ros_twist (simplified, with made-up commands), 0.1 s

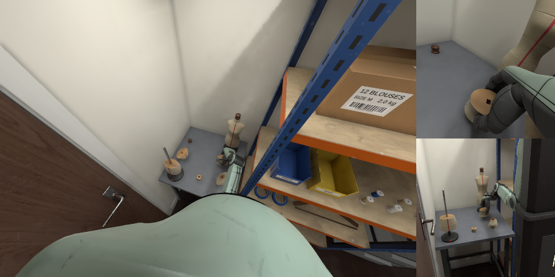R 606 106 69, -4 24 -97, 98 20 0, 52, tips 20 20 149, 27 90 150, 5 91 150, -16 84 145. Base. Head 21 52. Camera 100 27 975, 57 22 -79, 36 -93 0

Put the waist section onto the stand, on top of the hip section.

twist: {linear: {x: -0.050, y: 0.078, z: 0.000}, angular: {x: -0.03, y: -0.02, z: 0.97}}
gripper: {position: 0.037}
thumb: {thumb_x: 0.000, thumb_y: 0.000, thumb_z: 0.000}
index: {index_x: 0.000, index_y: 0.000, index_z: 0.000}
middle: {middle_x: 0.000, middle_y: 0.000, middle_z: 0.000}
ring: {ring_x: 0.000, ring_y: 0.000, ring_z: 0.000}
cmd_vel: {linear: {x: 0.000, y: 0.000}, angular: {z: 0.00}}
head: {pan: 0.00, tilt: 0.00}
